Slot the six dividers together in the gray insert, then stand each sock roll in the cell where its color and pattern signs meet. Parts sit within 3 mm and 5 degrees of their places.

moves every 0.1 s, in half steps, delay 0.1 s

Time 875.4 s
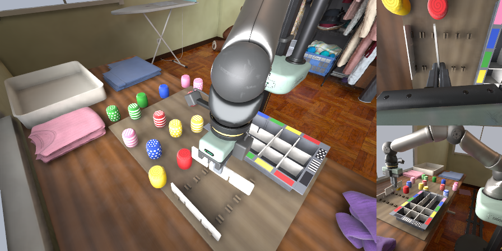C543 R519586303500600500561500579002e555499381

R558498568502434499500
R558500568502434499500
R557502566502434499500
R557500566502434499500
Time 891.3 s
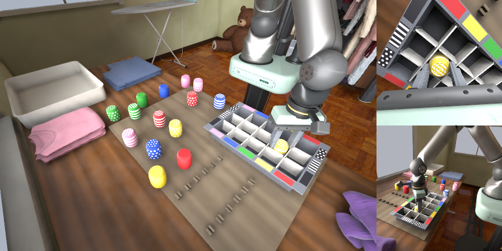C543 R568600329500600500400500504041e558480395

hold
hold
R499488498
R499466498
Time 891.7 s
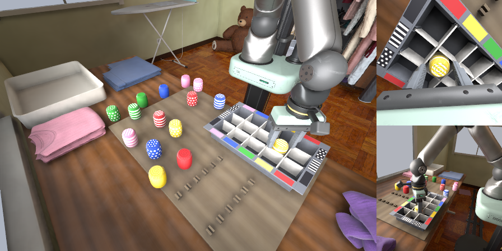C543 R568600329500600500400500504055e558480395

R482450498
R454446496e476484528
R424458492
R403482492
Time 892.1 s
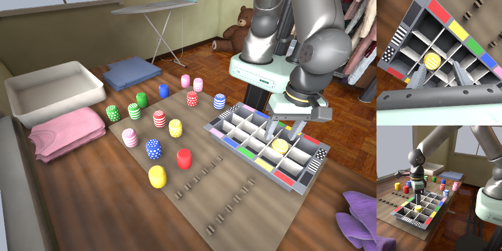C543 R561589328500600500400500504055e556476400

R393498489
R389502489
R389500491
R389500489
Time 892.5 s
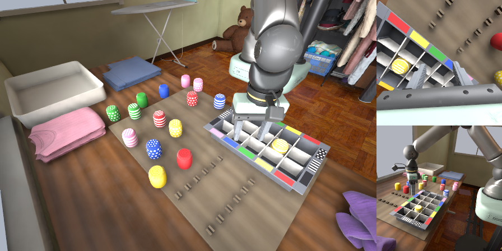C543 R537588326500600500400500504055e546480402

R391500488
R389500489
R393502489
R398508490
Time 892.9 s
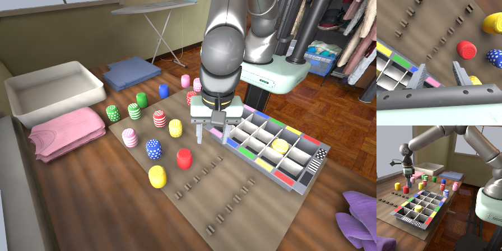C543 R510588323501600500400501504055e533490401

R418516493
R451524495
R477520496
R491510499
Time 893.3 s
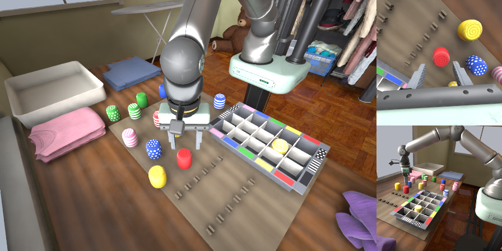C543 R497592321500600500400500504055e528498399

hold
hold
hold
R500518500
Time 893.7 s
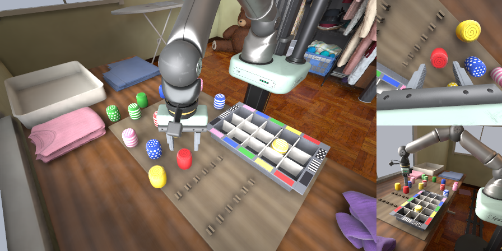C543 R497592322500600500400500504055e528498399

R500534500
R502538499
R501532497
R500520500
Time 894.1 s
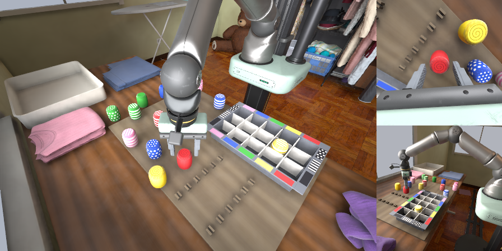C543 R497599321500600500400500504055e527500398

R498506501500502500460
R500498500500502500460
R500500500500500500460
R500500500500498500490
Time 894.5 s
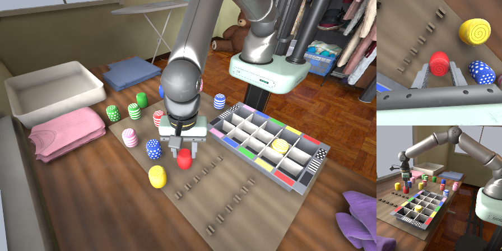C543 R497601321500600500400500505041e527502397

R500496500500500500490
R500474500500500500490e499490509
R502446499e503478514
R510416498
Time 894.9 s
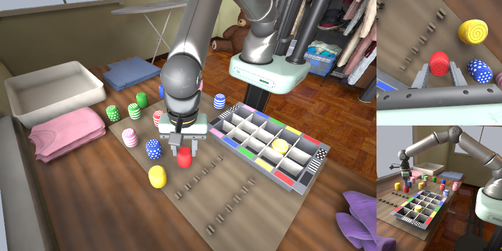C543 R497597321500600500400500504041e527501398

R528404494
R567432490
R602472482
R618492479
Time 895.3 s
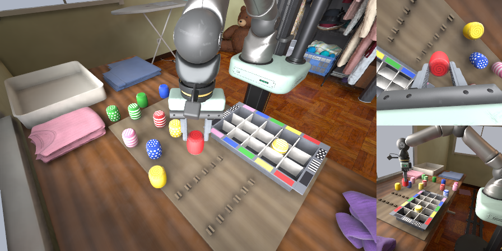C543 R507580320500600500400500504041e532491401

R621498480
R621500480
R620500478
R620500478
